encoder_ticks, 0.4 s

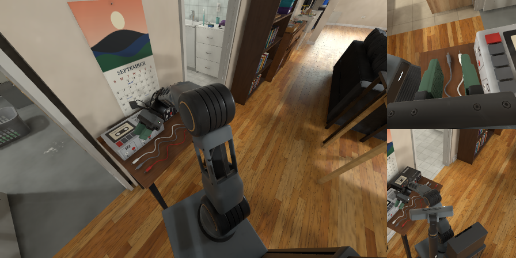R joints -3 20 102 -128 -88 -128, 442 168 153, -34 77 -54, 91 41 0, 30. Torso joints 277. Base. Camera 11 131 584, 61 -30 -73, -45 -89 0
2014,2277,3208,591,1046,593,30,277,0,0,2048

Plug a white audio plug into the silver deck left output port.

2015,2271,3207,590,1042,598,30,234,0,0,2048
